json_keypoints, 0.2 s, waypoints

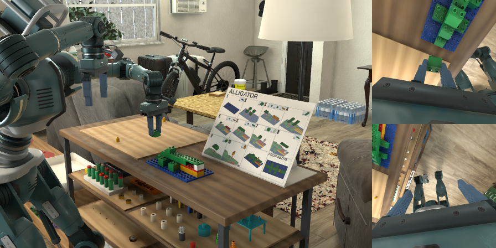R 331 -120 327, 0 0 -100, 0 -100 0, 110. L 408 261 110, -1 0 -100, -51 -86 0, 30. Base. Camera 825 -1292 590, -18 95 -27, 98 18 -1
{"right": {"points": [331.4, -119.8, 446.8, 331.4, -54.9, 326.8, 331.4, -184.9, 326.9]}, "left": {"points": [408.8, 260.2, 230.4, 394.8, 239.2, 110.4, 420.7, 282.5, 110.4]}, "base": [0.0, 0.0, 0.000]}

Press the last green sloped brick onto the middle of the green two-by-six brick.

{"right": {"points": [331.4, -120.0, 447.0, 331.4, -54.9, 327.0, 331.4, -184.9, 327.0]}, "left": {"points": [448.4, 224.0, 236.1, 441.7, 215.9, 116.2, 453.1, 232.4, 116.1]}, "base": [0.0, -0.1, 0.000]}
